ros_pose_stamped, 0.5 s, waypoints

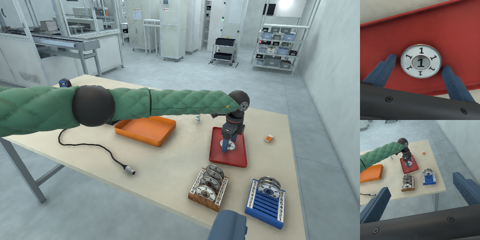R 626 -252 1267, 78 45 -42, 53 -84 7, 110. L 1095 172 817, 1 -2 -100, 95 31 0, 81. Camera 565 -213 1333, 47 70 -54, 84 -55 2
right_pose: {position: {x: 0.6256, y: -0.2519, z: 1.2669}, orientation: {x: -0.805, y: -0.253, z: -0.523, w: 0.118}}
right_gripper: {position: 0.1100}
left_pose: {position: {x: 1.0952, y: 0.1717, z: 0.8171}, orientation: {x: 0.588, y: 0.809, z: -0.008, w: 0.009}}
left_gripper: {position: 0.0811}

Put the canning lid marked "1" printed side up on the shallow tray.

right_pose: {position: {x: 0.6258, y: -0.2511, z: 1.2669}, orientation: {x: -0.805, y: -0.253, z: -0.524, w: 0.117}}
left_pose: {position: {x: 1.0948, y: 0.1736, z: 0.8330}, orientation: {x: 0.587, y: 0.809, z: -0.005, w: 0.011}}
left_gripper: {position: 0.0862}
